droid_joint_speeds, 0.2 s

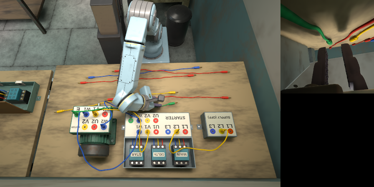R joints 103 31 -2 93 12 101 17, 72 -487 34, 73 14 -67, -19 98 -1, 21. Torso joints 291. Base. Camera 13 -753 779, -3 40 -92, 100 -1 -4

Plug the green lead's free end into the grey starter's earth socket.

[-0.13, -0.10, -0.08, 0.11, 0.26, -0.20, 0.24, 0.71, 0.000, 0.000, 0.000, 0.00]
